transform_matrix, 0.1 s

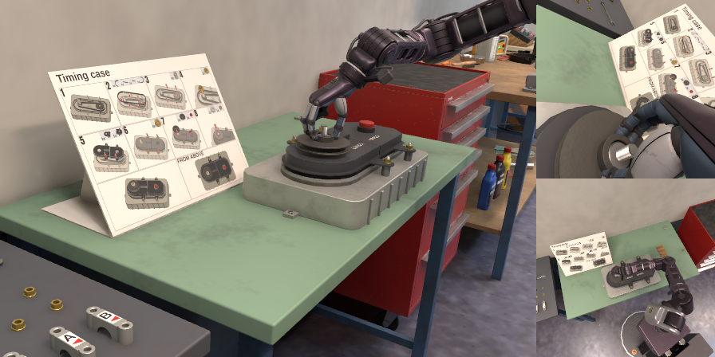R 493 -15 145, 0 -1 -100, 87 50 0, 33, tips 14 15 104, 21 60 105, 6 62 105, -8 36 47, -18 35 43. Base. Camera 284 1150 455, 25 -91 -33, -96 -29 7
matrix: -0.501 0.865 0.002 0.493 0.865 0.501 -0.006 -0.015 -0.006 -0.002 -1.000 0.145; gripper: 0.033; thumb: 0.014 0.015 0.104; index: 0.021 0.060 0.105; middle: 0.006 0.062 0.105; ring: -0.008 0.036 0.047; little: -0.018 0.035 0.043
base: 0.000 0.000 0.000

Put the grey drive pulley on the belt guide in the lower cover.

matrix: -0.500 0.866 0.001 0.492 0.866 0.500 -0.007 -0.015 -0.006 -0.002 -1.000 0.145; gripper: 0.018; thumb: 0.017 0.050 0.091; index: 0.018 0.043 0.100; middle: 0.005 0.044 0.098; ring: -0.008 0.035 0.047; little: -0.018 0.034 0.043
